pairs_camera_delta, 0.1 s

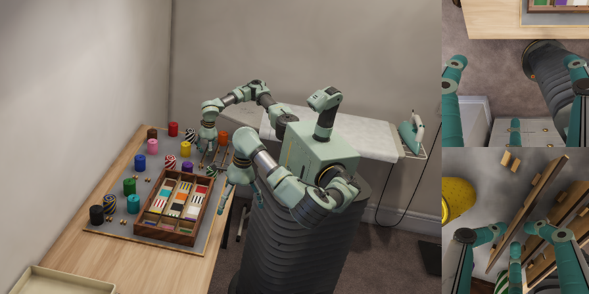R -74 21 2082, -10 83 55, 98 19 -10, 30, tips 0 -23 146, 20 11 147, -20 12 146. L 51 176 1376, -10 84 54, -32 -54 78, 142, tips 0 82 147, 71 -41 147, -71 -41 147. Base. Camera 2014, 10 -83 -54

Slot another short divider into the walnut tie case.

R: position x=+0 y=+8 z=+5 rotation rx=+0.0 ry=+0.0 rz=+0.1 grip=-1 thumb thumb_x=+0 thumb_y=+0 thumb_z=+0 index index_x=+0 index_y=+0 index_z=+0 middle middle_x=+0 middle_y=+0 middle_z=+0 | L: position x=+0 y=+0 z=+0 | base forward=+0 left=+0 turn_left=+0.0
